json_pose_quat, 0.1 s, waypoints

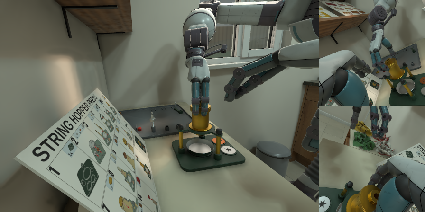R 595 -29 185, 0 -1 -100, 33 94 -1, 60, tips 21 17 153, 34 98 155, 9 97 154. L 536 192 234, 26 -36 -90, -51 73 -45, 119, tips 21 14 152, 30 -130 154, 6 -130 154. Base. Camera 742 435 344, -1 -95 -30, -100 4 -7
{"right": {"position": [0.595, -0.029, 0.185], "rotation": [0.002, 0.166, 0.986, -0.004], "gripper": 0.060, "thumb": [0.021, 0.017, 0.153], "index": [0.034, 0.098, 0.155], "middle": [0.009, 0.097, 0.154]}, "left": {"position": [0.536, 0.192, 0.234], "rotation": [0.071, -0.293, 0.928, -0.218], "gripper": 0.119, "thumb": [0.021, 0.014, 0.152], "index": [0.030, -0.130, 0.154], "middle": [0.006, -0.130, 0.154]}, "base": [0.000, 0.000, 0.000]}

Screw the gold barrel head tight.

{"right": {"position": [0.596, -0.029, 0.186], "rotation": [0.004, 0.260, 0.966, 0.000], "gripper": 0.045, "thumb": [0.022, 0.031, 0.152], "index": [0.033, 0.090, 0.154], "middle": [0.009, 0.090, 0.153]}, "left": {"rotation": [0.068, -0.294, 0.929, -0.213], "thumb": [0.021, 0.013, 0.152]}}
